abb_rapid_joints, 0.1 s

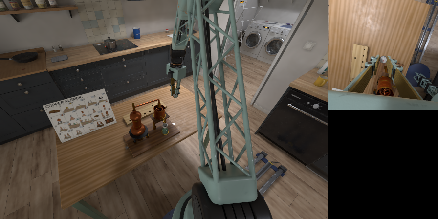R joints 28 44 99 -1 37 -123, 743 -383 248, 1 -1 -100, -100 -9 -1, 28. Torso joints 223. Base. Camera 50 165 898, 61 -40 -68, -54 -84 0
MoveAbsJ [28.1,43.5,98.8,-0.6,36.7,-122.7], vmax, fine, tool0;
g_MoveTo 28.3;
Set_torso [222.6];
Set_base [0.0,0.0,0.0];

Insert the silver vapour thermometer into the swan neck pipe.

MoveAbsJ [25.8,40.1,100.8,0.1,39.3,-121.0], vmax, fine, tool0;
g_MoveTo 18.9;
Set_base [0.0,0.1,0.0];
